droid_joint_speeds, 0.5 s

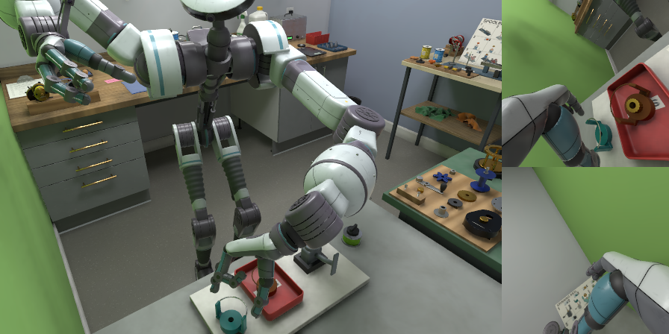R joints 56 140 -25 135 -54 -13 -109, 595 -349 518, 57 73 -38, 82 -54 19, 119, tips 21 -14 152, 30 130 154, 6 130 155. L joints 108 12 -77 66 116 -70 -110, 809 -189 95, 29 -43 -86, 81 58 -1, 58, tips 21 -5 153, 22 -111 155, 9 -54 93. Torso joints 378. Base. Camera 1271 -335 735, -78 31 -54, 37 93 0

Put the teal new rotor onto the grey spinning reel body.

[0.00, 0.00, 0.00, 0.00, 0.00, 0.00, 0.00, 0.00, 0.000, 0.000, 0.000, 0.000, 0.000, 0.000, 0.000, 0.000, 0.000, -0.03, -0.09, -0.03, -0.15, 0.01, 0.00, -0.11, 0.51, 0.000, 0.000, 0.000, 0.000, 0.000, 0.000, 0.000, 0.000, 0.000, 0.001, 0.000, 0.000, 0.000]
